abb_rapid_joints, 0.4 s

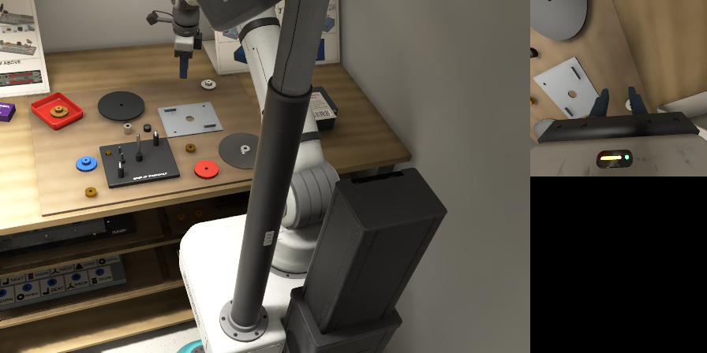R joints -5 49 74 0 57 -67, 715 62 85, 0 0 -100, 95 -31 0, 35. Torso joints 480. Base. Camera -541 402 981, 63 -33 -70, -34 -93 13
MoveAbsJ [-5.4,49.5,74.1,0.2,56.5,-66.6], vmax, fine, tool0;
g_MoveTo 35.4;
Set_torso [480.3];
Set_base [0.0,0.0,0.0];

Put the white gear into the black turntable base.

MoveAbsJ [0.7,52.1,72.9,-0.1,55.1,-68.7], vmax, fine, tool0;
Set_base [0.2,0.0,0.0];
